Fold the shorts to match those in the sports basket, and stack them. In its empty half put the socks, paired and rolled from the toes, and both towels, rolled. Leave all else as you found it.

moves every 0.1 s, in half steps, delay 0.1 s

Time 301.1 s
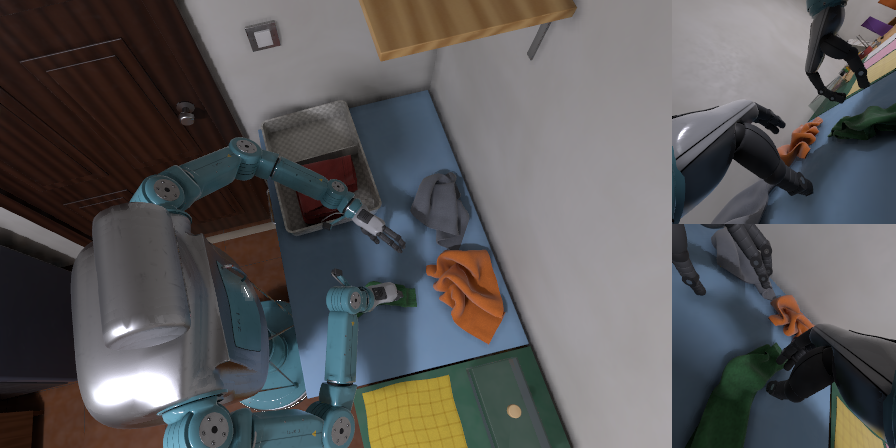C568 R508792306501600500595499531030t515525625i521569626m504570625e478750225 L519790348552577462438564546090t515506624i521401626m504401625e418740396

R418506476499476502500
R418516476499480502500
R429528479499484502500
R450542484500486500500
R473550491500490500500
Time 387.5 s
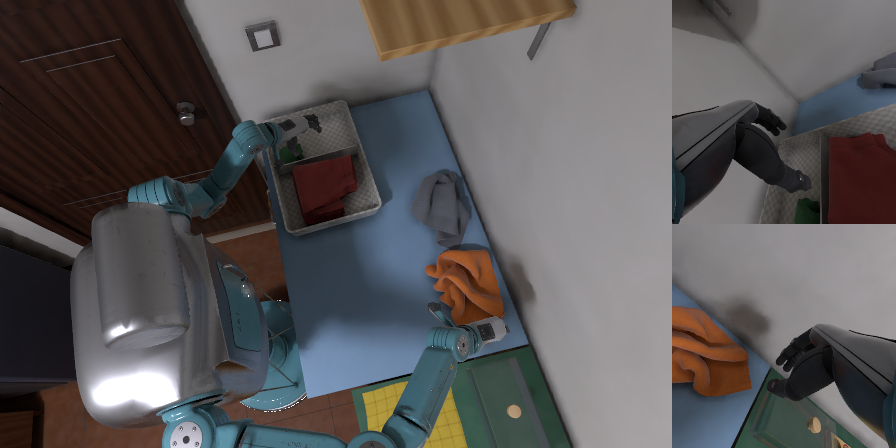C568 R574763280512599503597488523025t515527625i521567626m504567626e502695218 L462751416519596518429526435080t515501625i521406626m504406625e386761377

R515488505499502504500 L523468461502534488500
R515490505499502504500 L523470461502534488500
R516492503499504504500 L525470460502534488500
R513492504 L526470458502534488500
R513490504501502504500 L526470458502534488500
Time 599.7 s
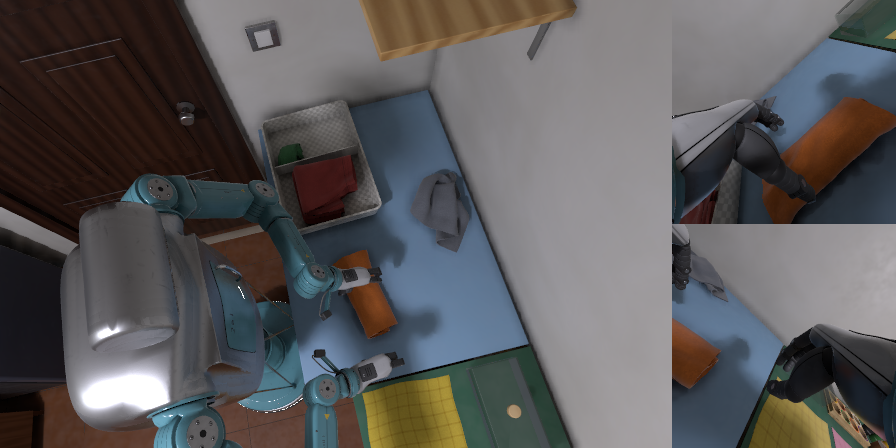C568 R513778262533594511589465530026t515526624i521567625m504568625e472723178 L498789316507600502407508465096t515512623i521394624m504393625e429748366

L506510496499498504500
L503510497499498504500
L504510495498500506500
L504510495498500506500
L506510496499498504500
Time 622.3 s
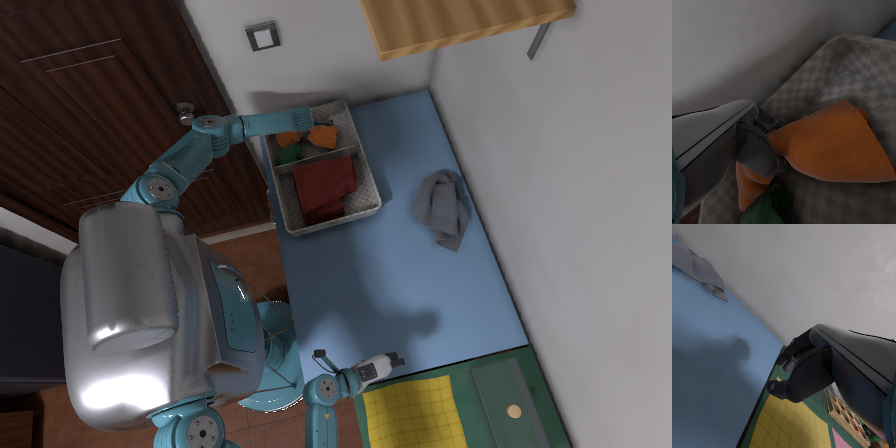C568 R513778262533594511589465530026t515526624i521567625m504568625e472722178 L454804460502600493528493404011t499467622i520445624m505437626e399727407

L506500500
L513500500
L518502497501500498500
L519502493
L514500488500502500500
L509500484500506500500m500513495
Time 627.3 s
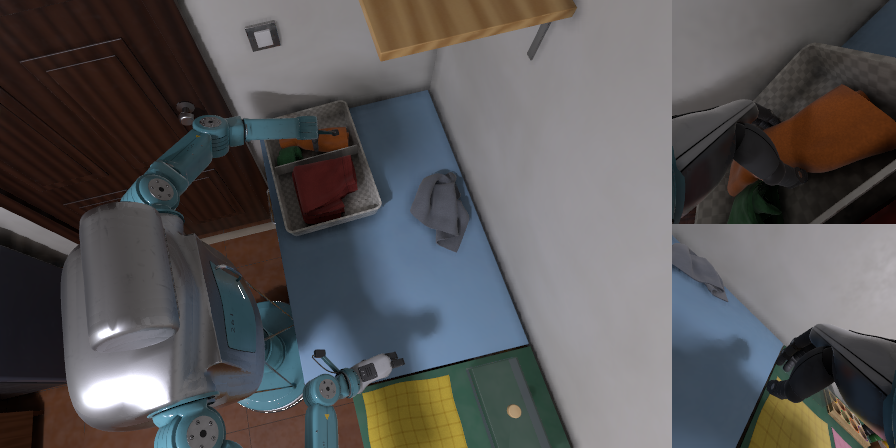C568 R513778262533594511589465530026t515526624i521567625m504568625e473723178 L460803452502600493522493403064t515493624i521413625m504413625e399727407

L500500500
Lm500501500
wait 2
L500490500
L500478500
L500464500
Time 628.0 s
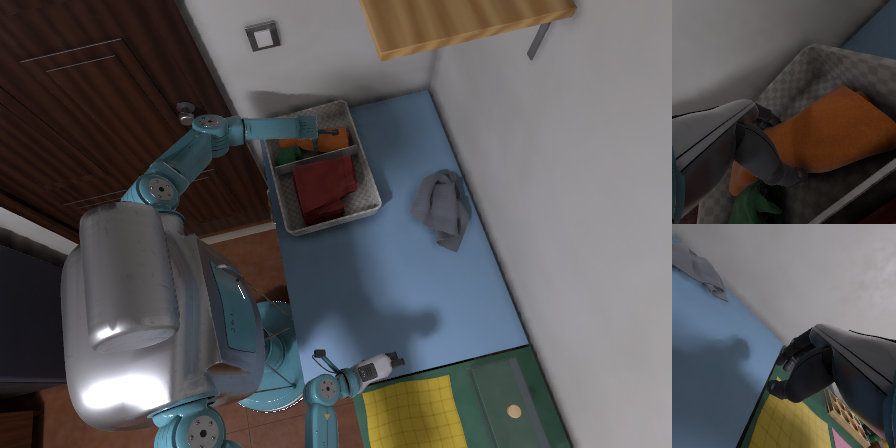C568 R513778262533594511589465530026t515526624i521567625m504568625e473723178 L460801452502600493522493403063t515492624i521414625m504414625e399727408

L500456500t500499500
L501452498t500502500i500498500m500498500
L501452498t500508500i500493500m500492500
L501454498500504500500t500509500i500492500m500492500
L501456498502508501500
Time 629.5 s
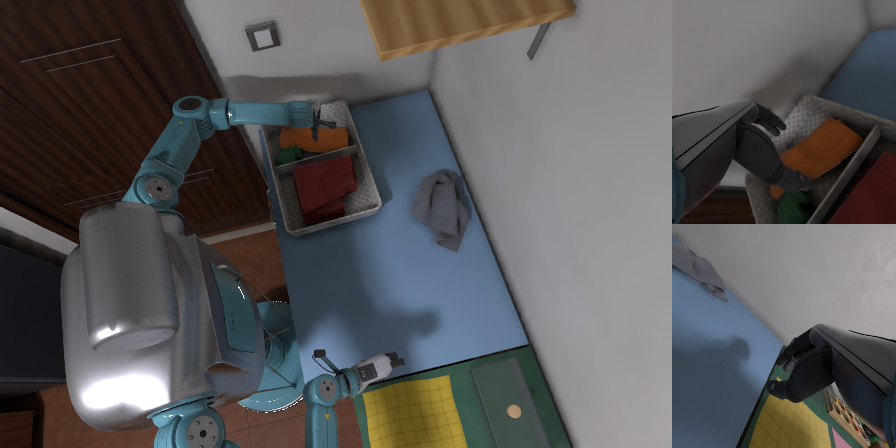C568 R513778262533594511589465530026t515526624i521567625m504568625e473723178 L466771444500600500498500400080t515501624i521406625m504406625e392715413

hold
hold
R504496501502500501500t500494500i500507500m500506500 L510494489502508501500t500498500i500502500
R505490504504502499500t500491500i500510500m500509500 L522488478504516499500t500493501i500506501m500502500e506492502
R508482507509504499500 L536480465505522497500t500498500i500502500m500501500
R509478511513504500500i500504500e506492502 L543474457505528497500t500493501i500505501m500503500
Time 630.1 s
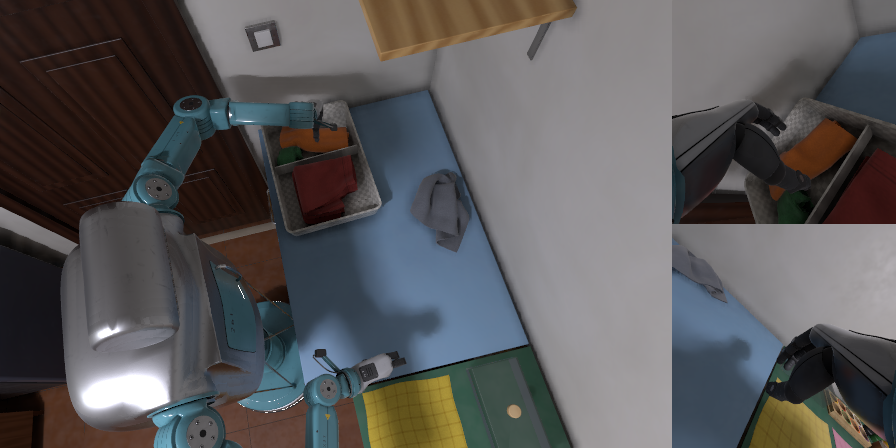C568 R514777263533593513589465528039t515520624i521574625m504574625e473722178 L469769441500600502490502401074t515498625i521409626m504407625e393714414

R511476512513504500500e508490501 L549472451505532497500t500501500i500499500m500501500
R511476512513504500500 L549472451506534496500
R511476512513504500500 L549474453506534496500t500503499
R509476511513504498500 L548476455506532496500
R509476511513506498500 L548478456506532496500
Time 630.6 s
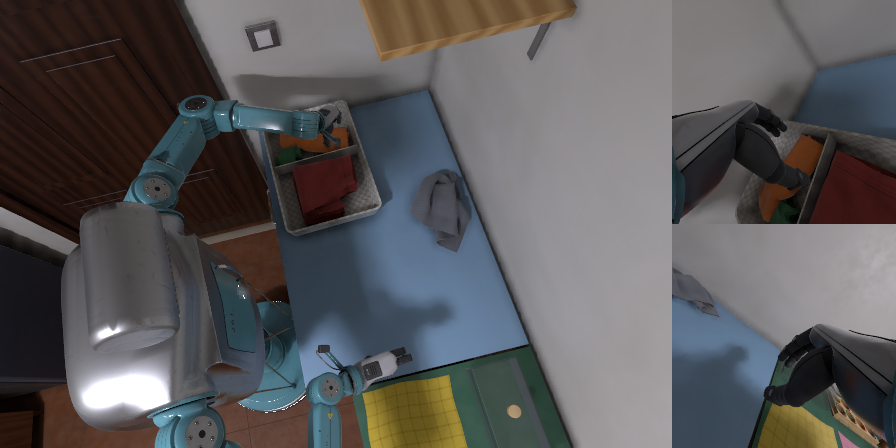C568 R517771266534592521590462521044t515517624i521577625m504576625e474721179 L481762430504600506464507407074t515497625i521409626m504408625e396715413

R509478511513506500500 L548480456507534498500
R508480513513504500500 L547484458507534498500
R509480511513504500500 L546486460506532496500
R507480511511504499500 L544488460506532496500
R506480513513504498500 L544490462505532497500
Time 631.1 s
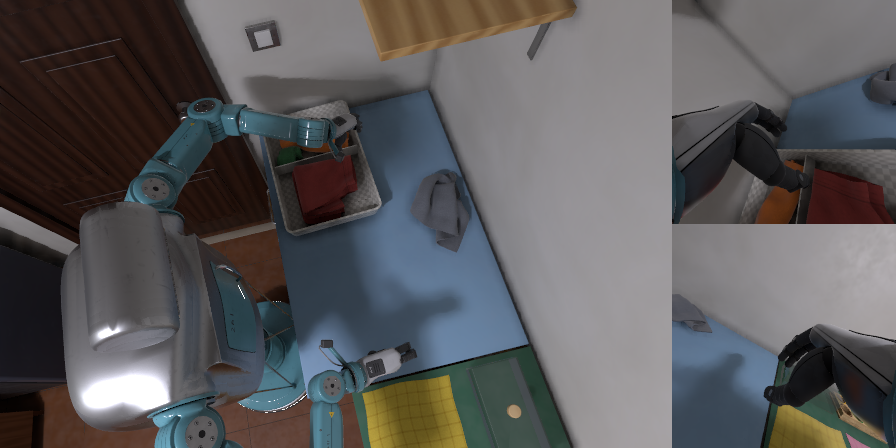C568 R519765270535589530591460513044t515517624i521577625m504576625e474721179 L494757419509599510439513422074t515498624i521409626m504408625e402716412

R506480513515506500500 L545494464505534497500
R506482513516506503500 L545498466503534497500
R506482513518506504500 L545500466503534497500
R507482511521508507500 L546500468501532498500e523496493
R507482511522508509500 L546500468500532500500
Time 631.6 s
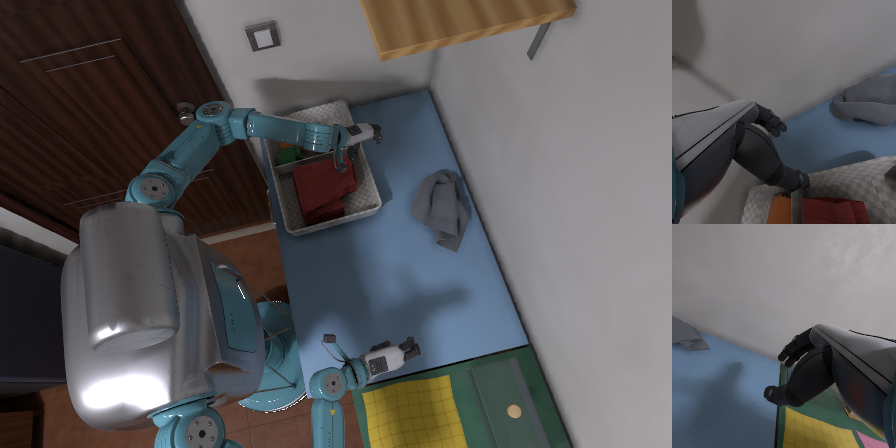C568 R521759274536584541592460501044t515517624i521577625m504576625e475722180 L507756409515598510417518447074t515498624i521409626m504408625e409717409

R506484513524508510500 L543500470500534500500
R506484513524508510500 L543502470498534499500
R505484512522508509500 L543500472498534499500
R505484512523508507500e503500503 L543502470500534500500
R505486512523508507500 L543504472501534498500
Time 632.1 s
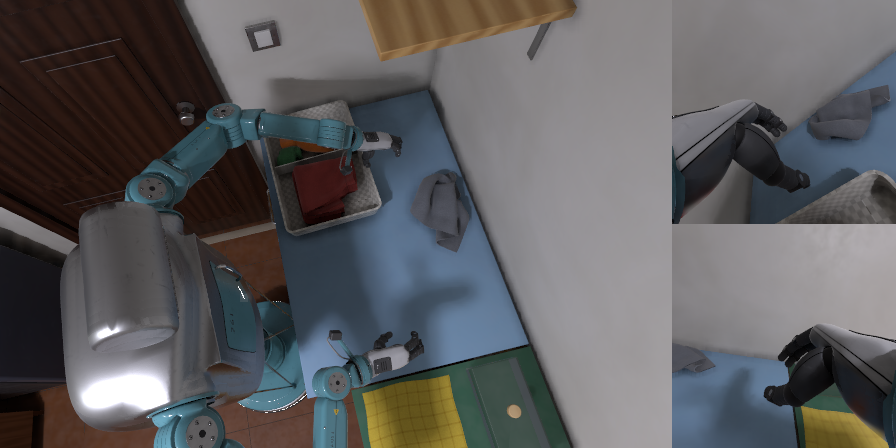C568 R522755277532577556595470487044t515517624i521577625m504576625e475722181 L519756401516599505405517475074t515498624i521409626m504408625e417717406

R505484512524508510500 L544504474501532498500
R504486514524508510500 L544504474498532499500
R504486514522508509500 L544504474498534499500
R502488513522508509500 L541506475500534500500
R502488513524508510500 L541508477500534500500
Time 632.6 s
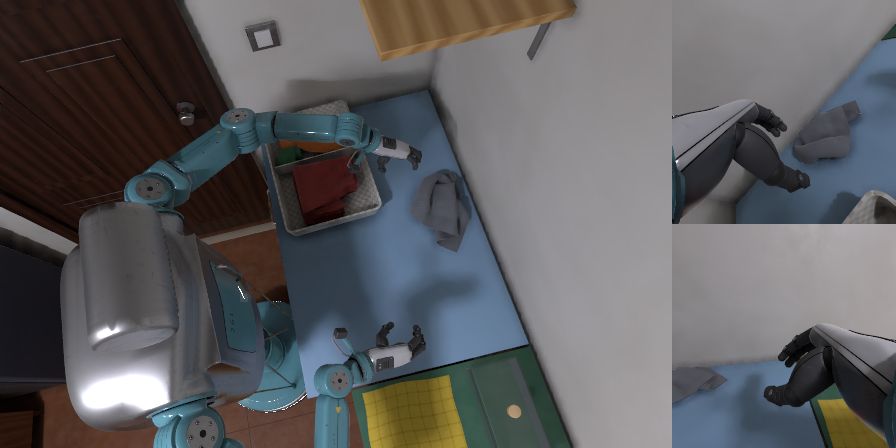C568 R523751281531567568595481475044t515517624i521577625m504576625e475724182 L529757394517598500402517501074t515498624i521409626m504408625e425716402

R501488515524508510500 L543508478501534498500
R501488515523508507500 L542510480501534498500
R502488513523508507500 L542512482501532498500
R501492511518506508500e502506507 L534510486502526501500
R501494509513504506500e504502506 L523508488502520501500
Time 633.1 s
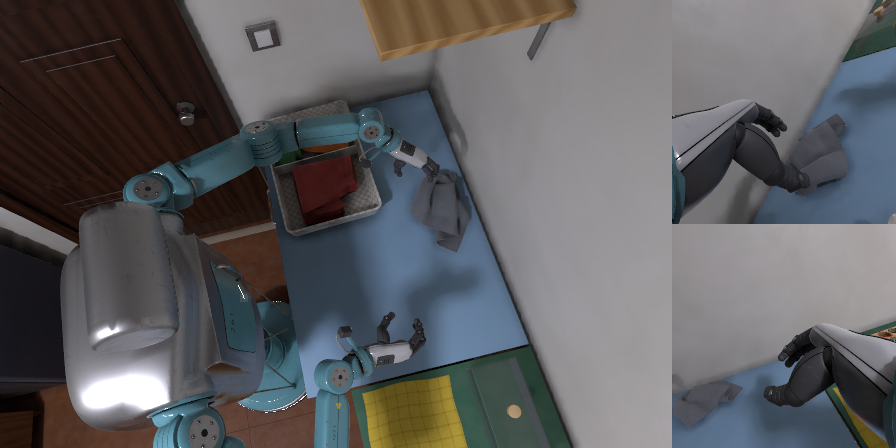C568 R524747285531553579594497465044t515517624i521577625m504576625e475728185 L541760388517598493407518533074t515498624i521409626m504408625e444713386

R501496504 L511506493
R499498502502502501500 L503504499501504498500
hold
hold
hold
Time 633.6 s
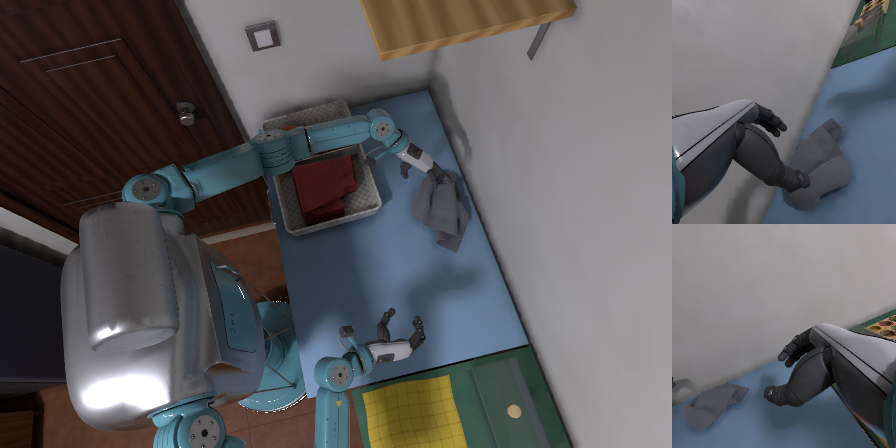C568 R524746286531550581593500463044t515517624i521577625m504576625e475728185 L543761387517598493410518540074t515498624i521409626m504408625e447711382

R500504500e492514499 L500504500
R500516500e477548505 L500516500e503520497
R500532500e467582510 L502534501499500502500e503542499
R502546501e462602515 L502550501e501564504
R502556501e458610520 L502558501e499572504
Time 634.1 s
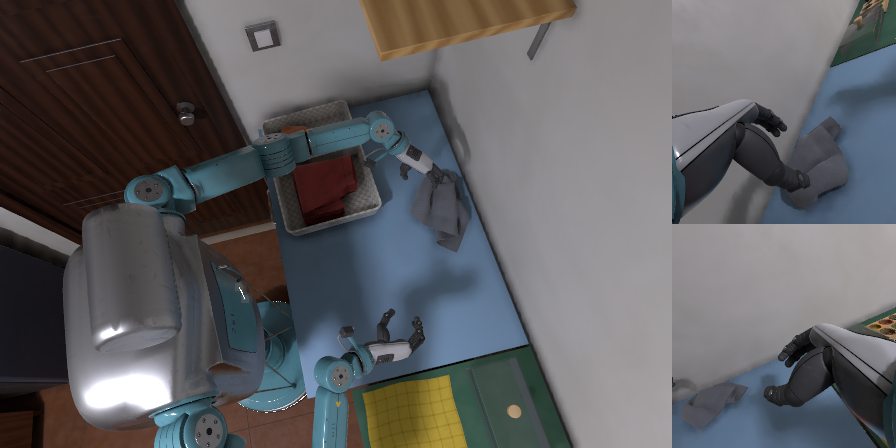C568 R524750286531550580593500464044t515517624i521577625m504576625e471737187 L543764387516598493410518540074t515498624i521409626m504408625e447715382

R499552502e460598521 L501552503e498570506
R499544502e469584519 L500546500e497566510
R500542500e472580521 L500542500e497564510
R500542500e472578521 L500542500e497564510
R500544500e469580526 L500542500e497562510
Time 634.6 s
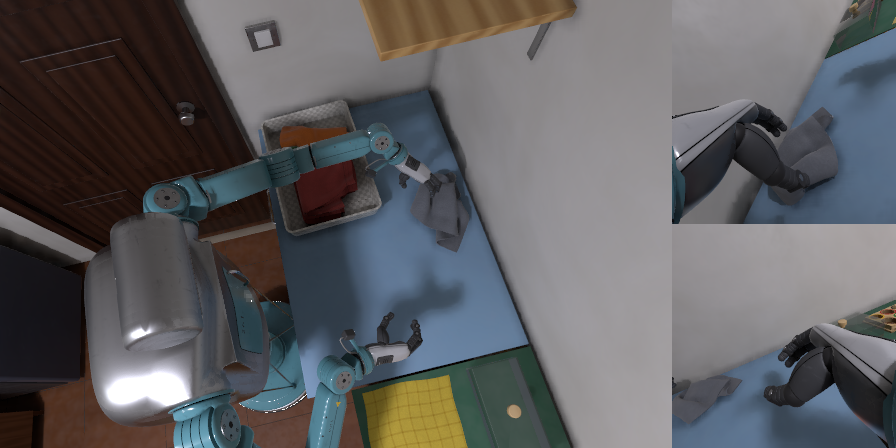C568 R524763286531550581593500464044t515517624i521577625m504576625e462762191 L544778387516598493410518540074t515498624i521409626m504408625e447733384

R500542500e466580529 L500540500e497562510
R500540500e461584538 L500540500e498564508
R500530500e463584545 L500530500e498562508
R500516500e465570550 Le500548506
Re471540537
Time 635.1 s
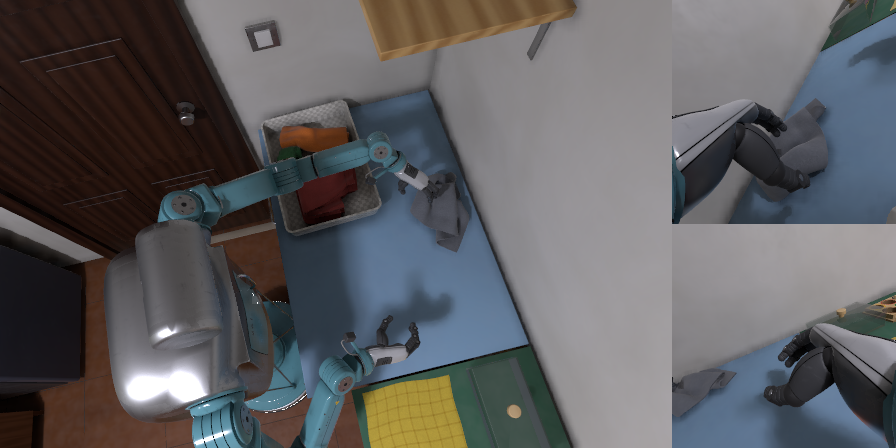C568 R524773286531550581593500464044t515517624i521577625m504576625e453783200 L544788387516598493410518540074t515498624i521409626m504408625e446750386

R498500499
hold
hold
hold
L507506498504498499500
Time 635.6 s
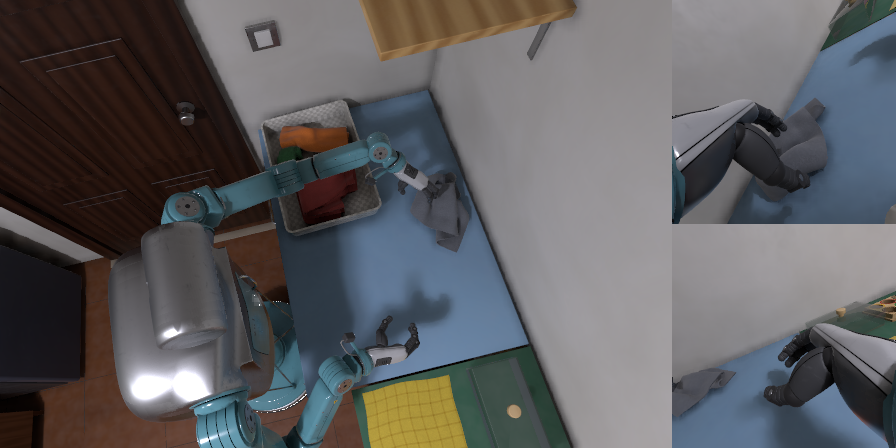C568 R524774286531550581593500464044t515517624i521577625m504576625e450788205 L544788387516598493410518540074t515498624i521409626m504408625e446752386

L514510496511498497500
L523518495516498497500
L527524494520498496500
L525528495522496497500
L518532495520496498500
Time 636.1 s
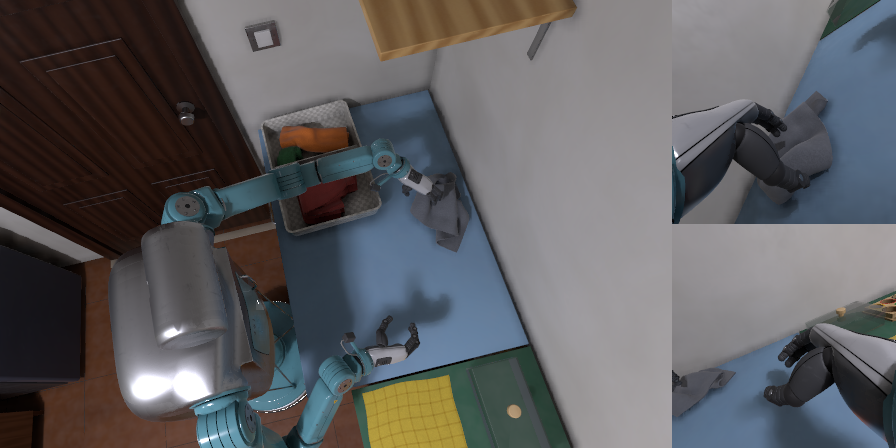C568 R524774286531550581593500463044t515517624i521577625m504576625e450788205 L548792387518598503410515540074t515498624i521409626m504408625e449752383

L509534497513498498500
L504536499
L503538503
L503536503
L502532501
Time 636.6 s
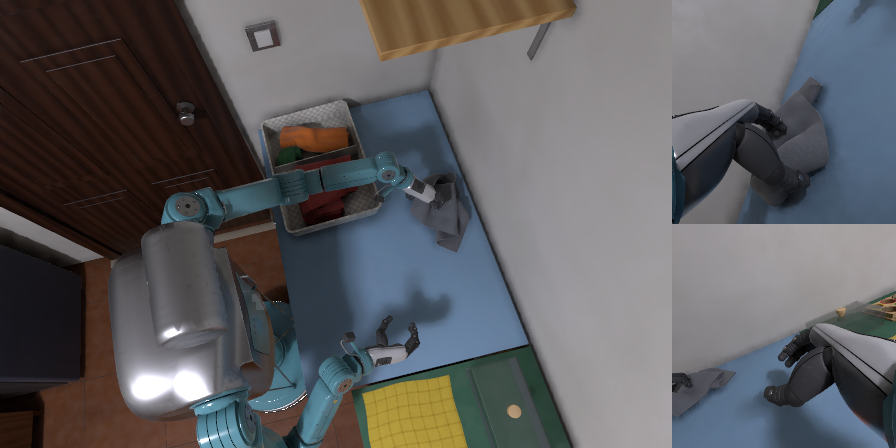C568 R524774286531550581593500463044t515517624i521577625m504576625e450788205 L551802387519597513409512540074t515498624i521409626m504408625e451753379

L500524500
L497514501
L498506499
hold
hold
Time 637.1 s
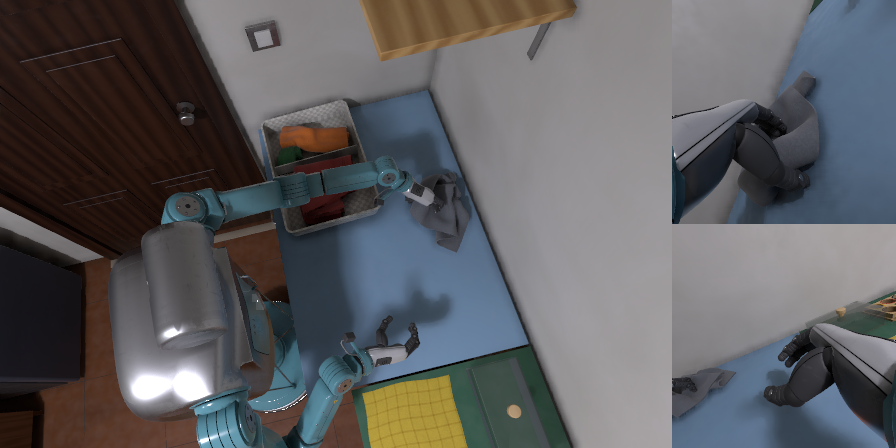C568 R524774286531550581593500463044t515517624i521577625m504576625e450788205 L551806387519597513409512540075t515498624i521409626m504408625e451754378

hold
hold
L502502501
hold
L500502500
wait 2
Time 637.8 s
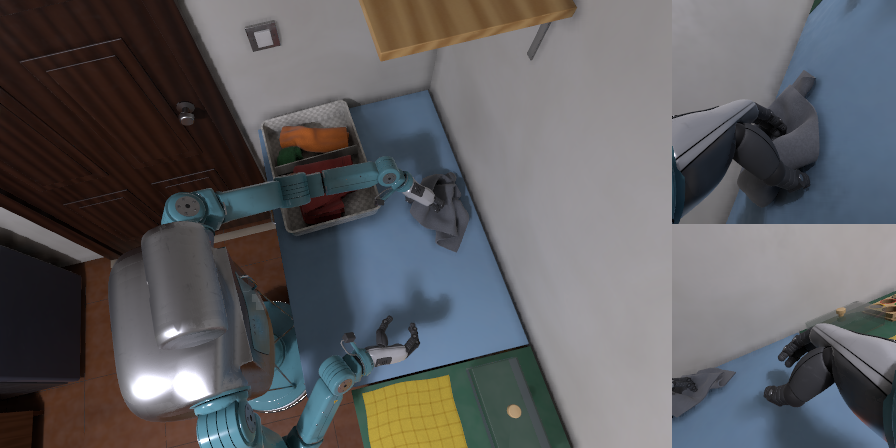C568 R524774286531550581593500463044t515517624i521577625m504576625e450788205 L551806387519597513409513540075t515498624i521409626m504408625e452753377

hold
Lt500494500i500503500m500505500
hold
Lt500494500i500503500m500505500
Lt500495500i500504500m500505500
Lt500495500m500505500
Lt500495500i500504500m500505500
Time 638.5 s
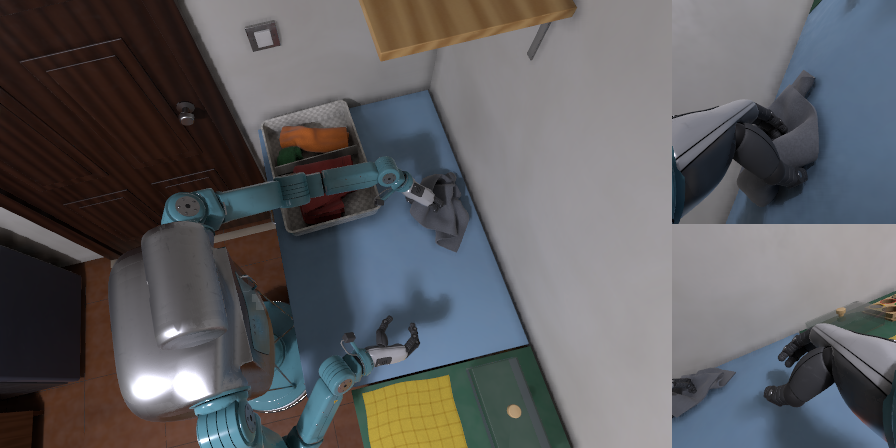C568 R524774286531550581593500463044t515517624i521577625m504576625e450788205 L551806387519597513409512540062t515491624i521413626m504415625e452754377

Lt500496500i500504500m500505500
Lt500496500i500504500m500505500
L500502500t500496500i500504500m500505500
Lt500496500i500505500m500505500
L502502501t500496500m500505500
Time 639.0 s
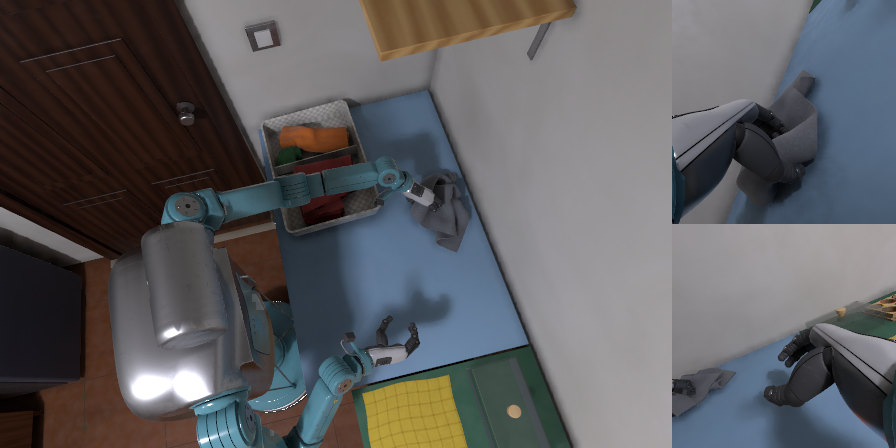C568 R524774286531550581593500464044t515517624i521577625m504576625e450788205 L551806387519597513409512540048t515484624i521419626m504423626e452754377

Li500505500m500505500
Lt500496500i500505500m500505500
L500502500t500496500i500506500m500505500
L500504500i500506500m500505500
Lt500496500i500506500m500505500
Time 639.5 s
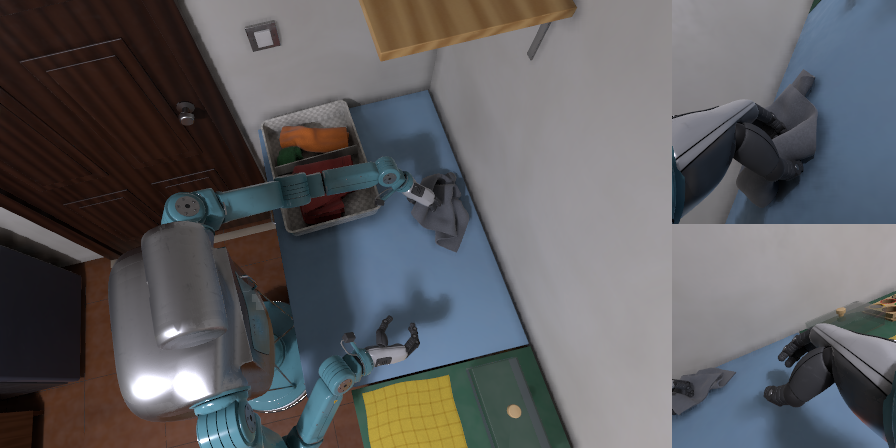C568 R524774286531550581593500464044t515517624i521577625m504576625e450788205 L551807387519597513409512540037t515480624i521426626m504430626e452753377

Lt500496500i500506500m500505500
Lt500495500i500506500m500506500
Lt500495500i500506500m500506500
Lt500495500i500506500m500506500
Lt500495500i500507500m500506500
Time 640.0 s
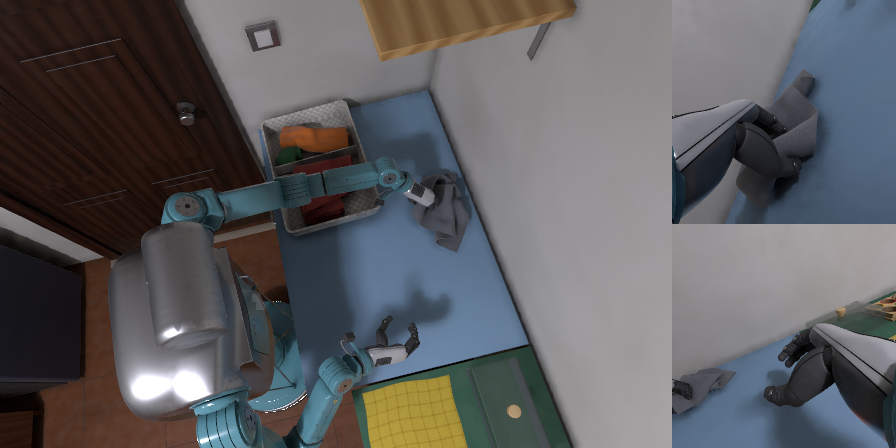C568 R524774286531550581593500463044t515517624i521577625m504576625e450788205 L551807387519597514409512540023t515475625i521436626m504439626e452753377

L500504500t501494500i500507500m500506500
Lt501494500i500507500m500506500
Lt501494499i500508499m500506499
Lt501493499i500508499m500506499
Li500508499m500506500
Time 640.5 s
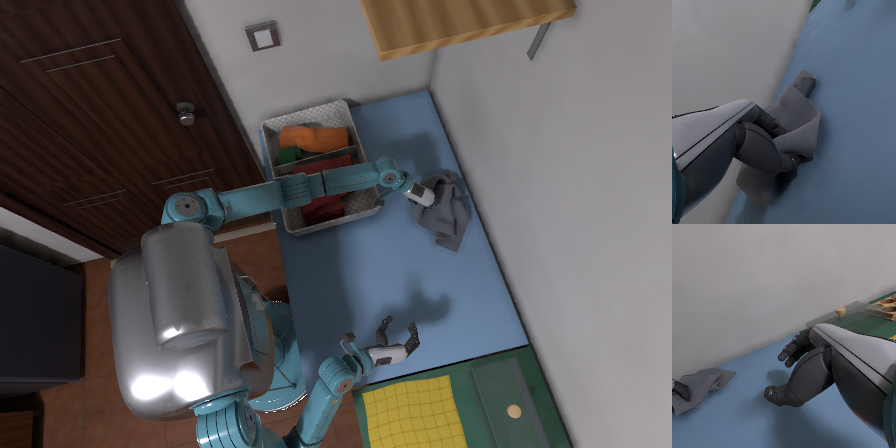C568 R524774286531550581593500463044t515517624i521577625m504576625e450788205 L551807387519597513409512540009t515470624i521445626m504447626e452753377

Lt500494500i500507499m500505500
Lt500498500i500503499
Lt501487496i499510496m500505497
Lt502476492i498517493m501509495
Lt503468488i498520491m501511494
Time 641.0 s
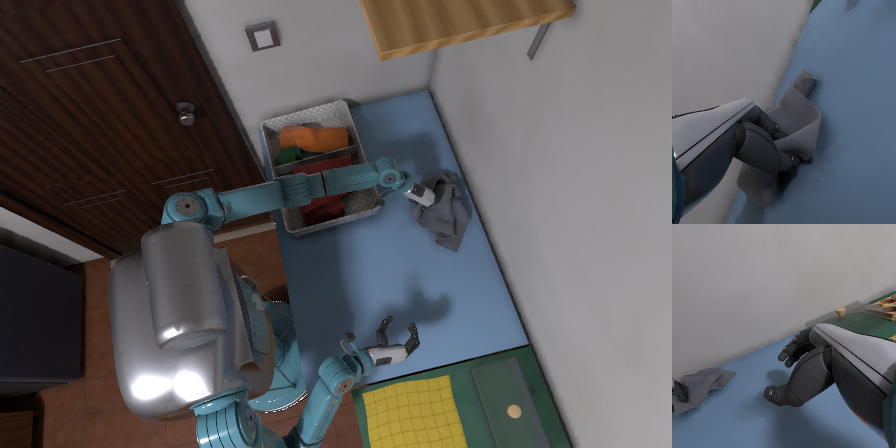C568 R524774286531550581593500463044t515517624i521577625m504576625e450788205 L551807387519597513409513540005t514470625i520450625m504450626e452753377

hold
hold
hold
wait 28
L499488497497498501500
L498472493
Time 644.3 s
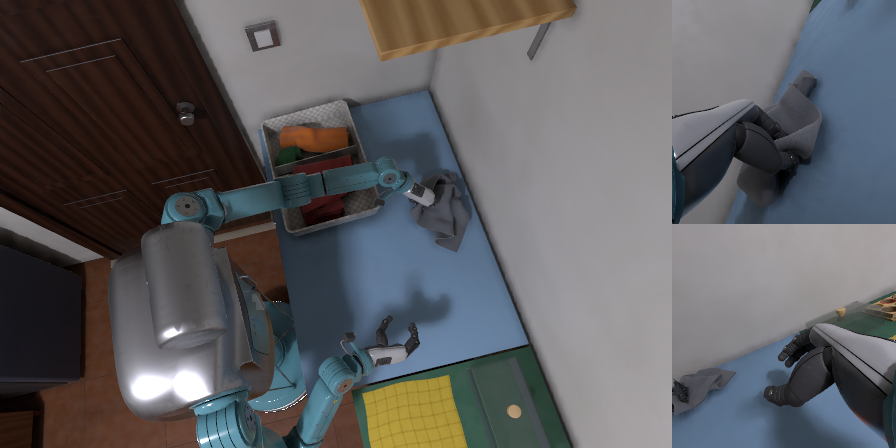C568 R524774286531550581593500463044t515517624i521577625m504576625e450788205 L551807387519597513409513540004t514469625i521450626m506450626e452753377

L495452488496496499500
L495438484494496498500
L493432481494496498500
L492434479494496498500
L491436476494496498500
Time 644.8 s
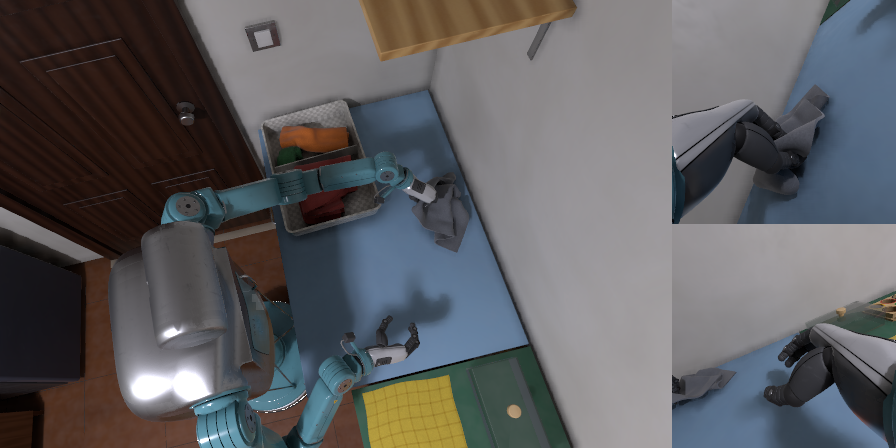C568 R524774286531550581593500464044t515517624i521577625m504576625e450788205 L550792383520598510408515536004t514469625i521450626m506450626e448755382

L491438476494496498500
L490438474494494498500
L488440471492492498500
L485442468492492498500
L484444465492492498500
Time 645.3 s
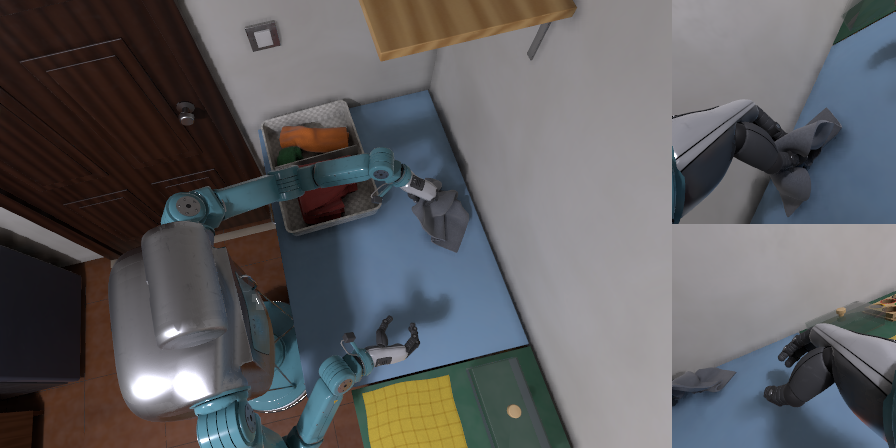C568 R524774286531550581593500464044t515517624i521577625m504576625e450788205 L547776375521598506406519529004t514469625i521450626m506450626e447755384

L483444463492490498500m499511494
L479446460492490498500
L477446459492490498500i497520491
L476448459492492499500t505469488
L476448457492492499500
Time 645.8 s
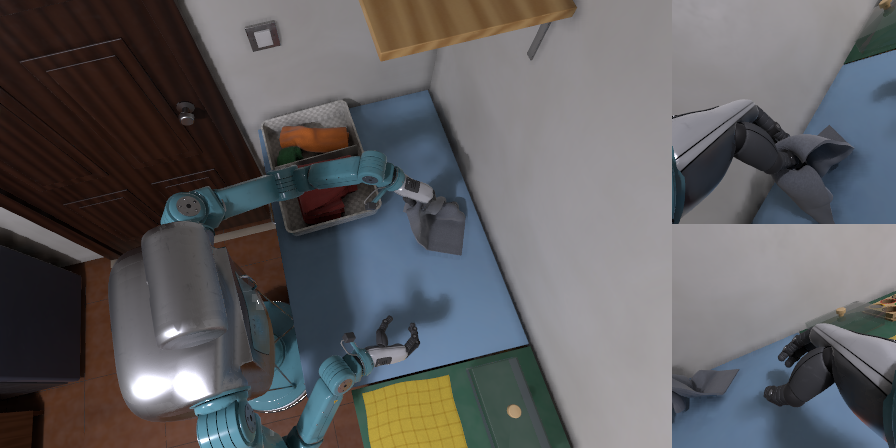C568 R524774286531550581593500464044t515517624i521577625m504576625e450788205 L542762365523597501405523520003t513469625i522450626m502451626e447755384

L474450458492492498500m503511494
L474450458492490498500
L472450462494490498500
L470450461495492496500
L468452462497494495500
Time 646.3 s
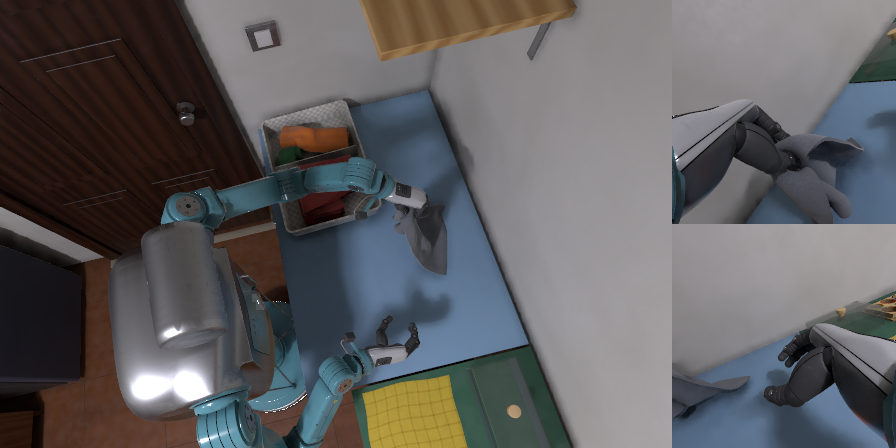C568 R524774286531550581593500464044t515517624i521577625m504576625e450788205 L535748354526597497404526510003t513469625i522450625m502451626e449754382

L464452463500494494500
L464452463500494494500
L462454462500494494500
L461456464500494494500
L467464471499494496500
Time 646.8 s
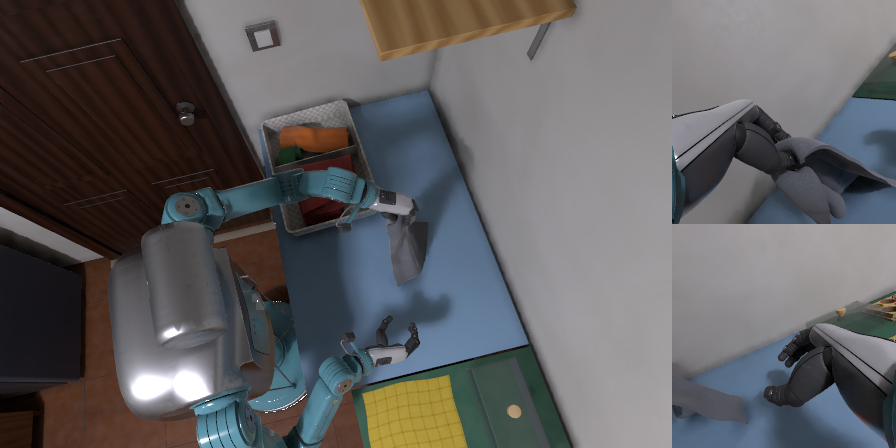C568 R524774286531550581593500464044t515517624i521577625m504576625e450788205 L527737345531595498405531505003t513469625i522450625m502450626e451752380

L475474479499496497500
L487488489
hold
hold
hold
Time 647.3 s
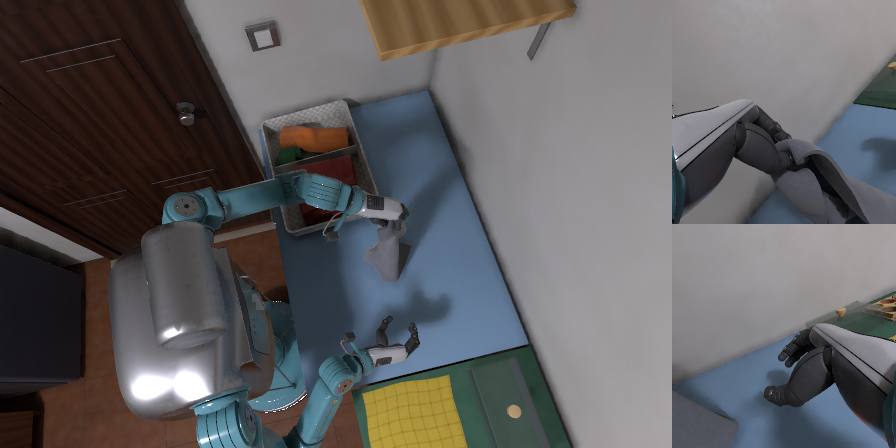C568 R524774286531550581593500463044t515517624i521577625m504576625e450788205 L521731340534594498406534502003t512469625i522450625m502450626e453750378

R500496500e494500504 L500496500501500498500
R500486500501500498500e478502524 L498484499e496486501
R498472499e466494541 L498470499e495472496
R498458499e466482548 L498456499e494460492
R500446500e471472550 L498446499e495452488
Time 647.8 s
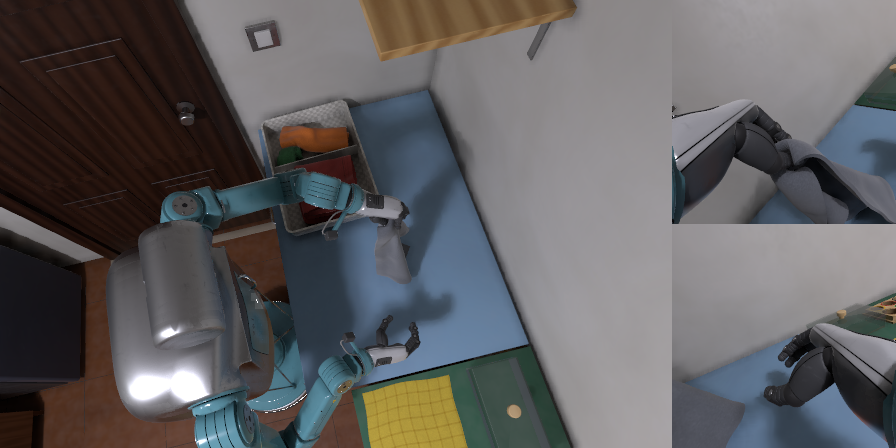C568 R524769286532550581593500464044t515517624i521577625m504576625e444786212 L521727340534594499406534502003t512469625i522450625m502450626e453745377

R500446500e477468545 L498446499e493450489
R500454500e478464535 L500454500e492454493
R500458500e481462527 L500458500e490456493
R500456500e483460528 L500458500e490458493
R500458500e483460528 L500458500e492458493
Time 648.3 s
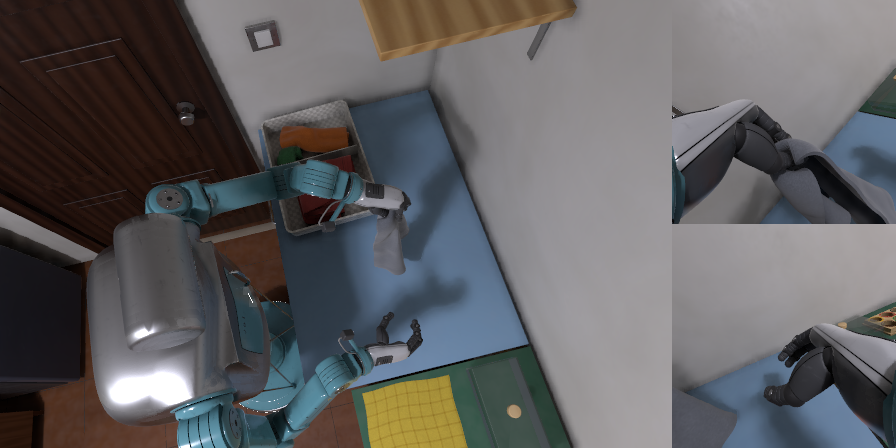C568 R524757286532550581593500464044t515517624i521577625m504576625e440779220 L521715340534594499406534502003t512469625i522450625m502450626e451734375

R500460500e483462528 L502460501e492458493
R500462500e480462529 L502462501e492460493
R500468500e478460531 L502468501e490466493
R502480501e474466529 L502480501e487476494
R502494501e482482524 Le493490496
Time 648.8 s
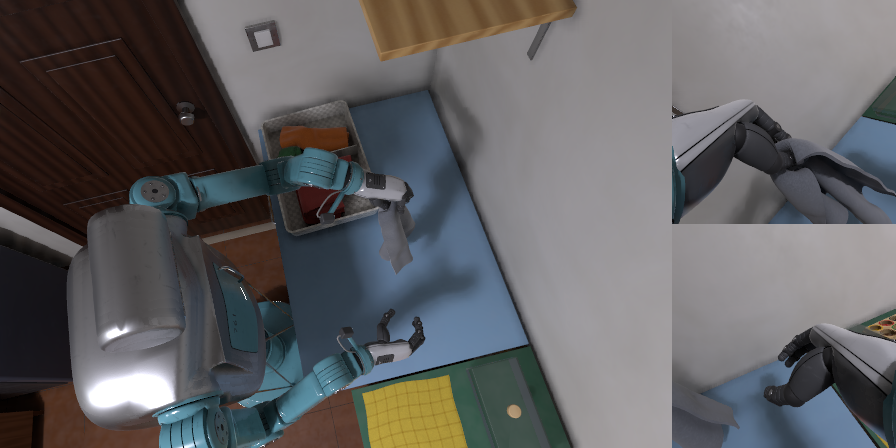C568 R524746286532550581593500464044t515517624i521577625m504576625e434767229 L521704340534594499406534502003t512469625i522450625m502450626e448723373

Re491498514
hold
hold
hold
hold
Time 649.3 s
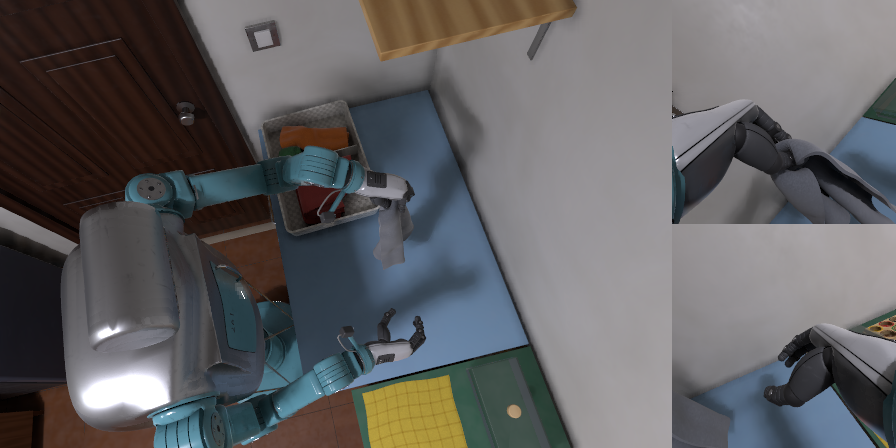C568 R524746286532550581593500464044t515517624i521577625m504576625e432766230 L522704340534594499406534502003t512469625i522450625m502450626e448723372

hold
hold
hold
hold
hold
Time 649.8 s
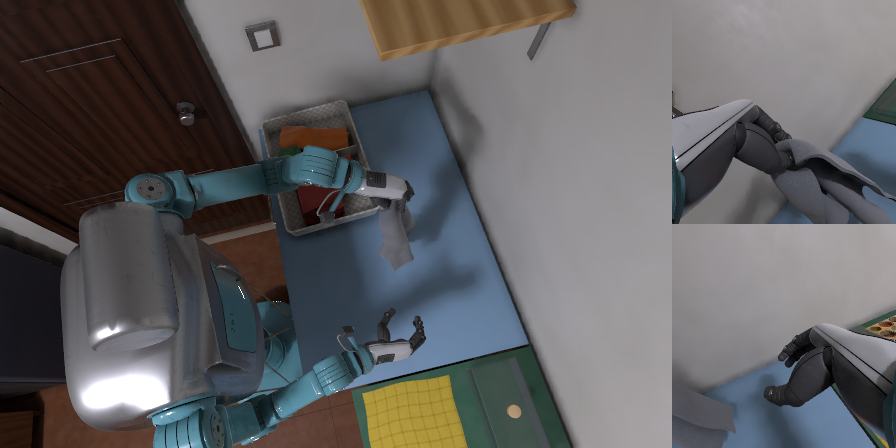C568 R524746286532550581593500464044t515517624i521577625m504576625e432766230 L521704340534594499406534502003t512469625i522450625m502450626e448723372

hold
hold
hold
hold
hold
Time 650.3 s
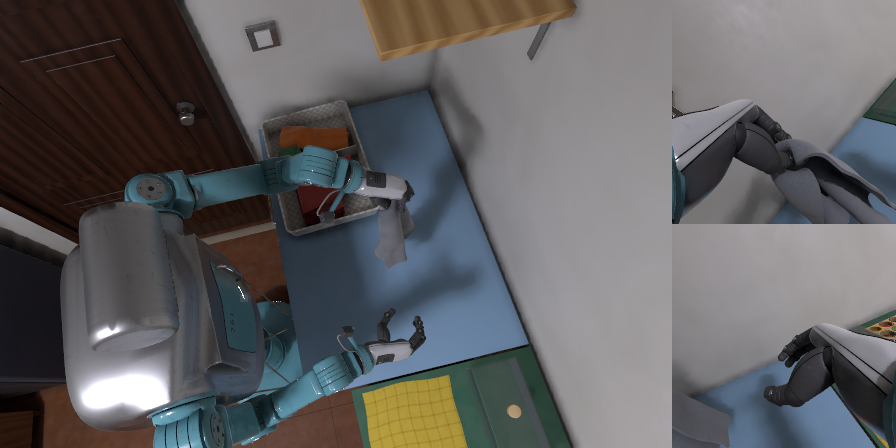C568 R524746286532550581593500464044t515517624i521577625m504576625e432766230 L521704340534594499406534502003t512469625i522450625m502450626e448723372

hold
hold
hold
hold
hold
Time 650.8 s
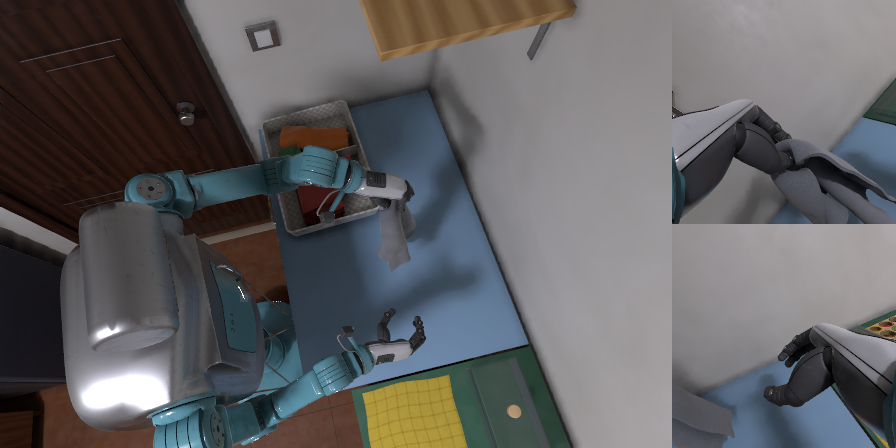C568 R524746286532550581593500464044t515517624i521577625m504576625e432766230 L521704340534594499406534502003t512469625i522450625m502450626e448723372

hold
hold
hold
hold
hold
